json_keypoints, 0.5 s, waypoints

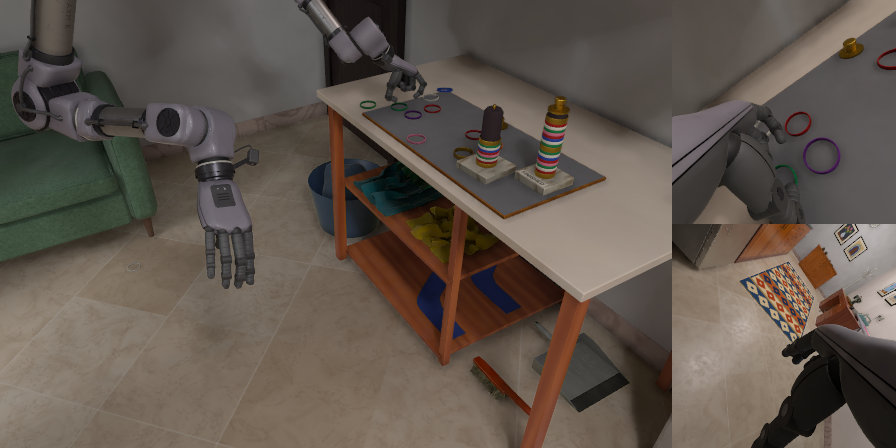R 299 -288 765, -8 -23 -97, 89 -46 3, 96, tips 15 -12 123, 26 105 124, 5 106 125, -16 106 122, -40 102 103. L 202 555 709, 6 -5 -100, -52 -86 1, 32, tips 15 -14 110, 24 -78 111, 5 -43 74, -11 -40 66, -27 -38 59. Base. Camera 855 -779 1363, -45 66 -59, 84 54 -4
{"right": {"points": [308.5, -260.6, 881.8, 247.2, -261.1, 763.5, 349.9, -314.8, 767.4], "thumb": [15.0, -12.1, 123.1], "index": [25.9, 105.5, 124.4], "middle": [5.0, 106.4, 125.3], "ring": [-16.1, 106.3, 121.7], "little": [-39.7, 102.1, 103.2]}, "left": {"points": [194.3, 560.9, 828.6, 188.7, 532.9, 709.2, 215.4, 577.0, 708.8], "thumb": [15.3, -14.3, 110.1], "index": [23.7, -78.5, 111.4], "middle": [5.0, -43.3, 74.0], "ring": [-11.3, -39.9, 65.6], "little": [-27.1, -37.9, 59.1]}, "base": [0.0, 0.0, 0.000]}

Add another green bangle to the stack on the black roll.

{"right": {"points": [308.7, -260.8, 882.0, 247.4, -261.5, 763.6, 350.2, -315.2, 767.6], "thumb": [15.0, -12.0, 123.1], "index": [25.9, 105.4, 124.4], "middle": [5.0, 106.3, 125.3], "ring": [-16.1, 106.2, 121.8], "little": [-39.7, 102.0, 103.2]}, "left": {"points": [175.2, 570.8, 810.1, 162.5, 548.1, 690.1, 187.9, 592.9, 690.0], "thumb": [15.3, -14.2, 110.1], "index": [23.6, -78.6, 111.4], "middle": [5.0, -43.3, 74.1], "ring": [-11.5, -39.7, 65.0], "little": [-27.4, -37.7, 58.7]}, "base": [0.1, -0.1, 0.000]}
